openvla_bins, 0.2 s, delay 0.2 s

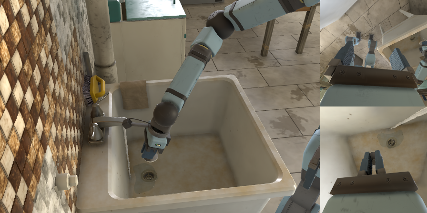R -42 155 1049, -34 76 55, -12 -62 78, 12. L 296 139 503, 1 78 62, -79 -38 49, 94. Camera 1014, -1 -78 -62

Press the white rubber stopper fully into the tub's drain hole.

130 139 164 128 128 128 0 128 128 128 128 128 128 255
